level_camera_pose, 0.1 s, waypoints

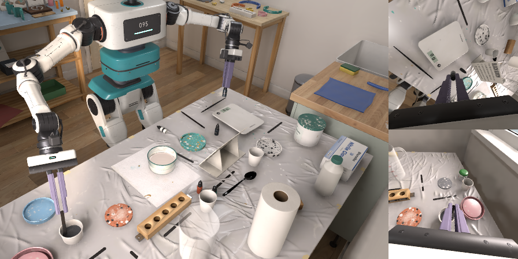R -330 766 597, 26 72 -64, -90 -6 -43, 9. L 206 717 1324, -7 90 -42, 37 -37 -85, 14. Base. Camera 903, 5 60 80, 100 -8 0
R418692399526572436410494457009 L551679581493590458537463415014 B500500500

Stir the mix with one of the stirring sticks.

R426691398526573436410494456006 L551679581493590458537463415010
